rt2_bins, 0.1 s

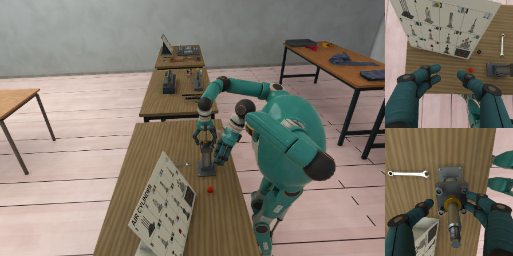R 416 94 186, 1 -1 -100, -98 -20 -1, 61, tips 0 -38 146, 12 41 147, -12 38 147. L 332 421 337, 42 8 -91, 16 -99 -2, 30, tips 0 24 146, 12 -23 147, -12 -23 147. Base. Camera 286 1203 940, 15 -85 -51, -99 -15 -3

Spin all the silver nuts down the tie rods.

0 125 141 128 128 128 128 138 128 128 128 128 128 128 128 128 128 128 128 128 128 128 128 194 128 128 128 128 128 128 128 128 128 128 128 128
